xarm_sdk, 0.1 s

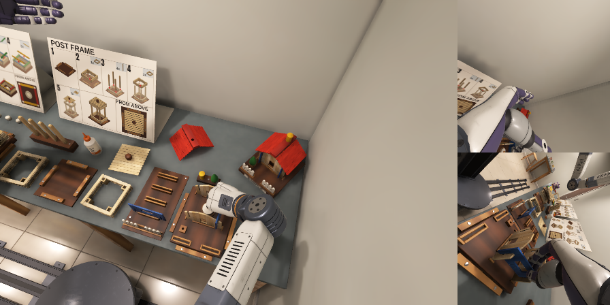R 561 -384 97, 44 16 -89, -29 96 4, 1, tips 15 39 125, 23 55 125, 7 55 126, -10 40 63, -21 39 57. L 547 37 542, 18 -98 1, -93 -17 33, 96, tips 15 12 123, 21 -106 124, 4 -106 125, -13 -107 122, -28 -104 102. Base. Camera 328 -521 766, 49 26 -83, 51 -86 3
right.set_servo_cartesian([561.2, -383.9, 97.4, 177.7, 27.7, -164.5])
right.set_gripper_position(9)
right.move_thumb(14.6, 38.9, 124.8)
right.move_index(23.2, 55.2, 125.3)
right.move_middle(6.6, 54.5, 125.7)
right.move_ring(-9.8, 40.1, 63.2)
right.move_little(-21.4, 39.3, 57.2)
left.set_servo_cartesian([547.3, 36.9, 542.1, 87.5, -70.5, 12.9])
left.set_gripper_position(850)
left.move_thumb(15.0, 12.0, 123.1)
left.move_index(21.1, -105.6, 124.2)
left.move_middle(4.0, -106.2, 125.3)
left.move_ring(-12.6, -106.9, 121.5)
left.move_little(-28.1, -104.4, 102.2)
base.move(0.0, 0.0, 0.0)

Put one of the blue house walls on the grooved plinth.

right.set_servo_cartesian([561.0, -384.4, 94.9, 177.7, 27.7, -164.5])
right.set_gripper_position(0)
right.move_thumb(14.3, 43.1, 123.6)
right.move_index(23.5, 53.9, 125.1)
right.move_middle(6.4, 52.7, 124.5)
right.move_ring(-9.9, 40.2, 63.0)
right.move_little(-21.1, 39.3, 57.7)
left.set_servo_cartesian([546.7, 36.7, 542.3, 87.4, -70.6, 13.0])
base.move(0.1, -0.2, 0.0)
